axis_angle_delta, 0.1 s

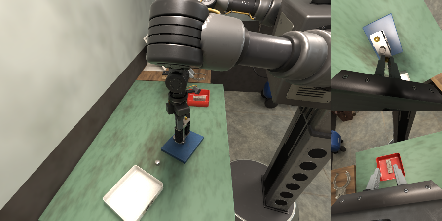R 483 -154 181, -64 -8 -77, -12 99 0, 36. L 447 243 154, 0 0 -100, -60 80 0, 11. Camera 299 743 640, 29 -73 -62, -94 -32 -7

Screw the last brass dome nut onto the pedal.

right position: 0.0 0.0 0.0; rotation: 0.22 -0.97 0.01 0.1
left position: 0.0 0.0 0.0; rotation: -0.11 0.05 -0.99 0.1; gripper: 2.6
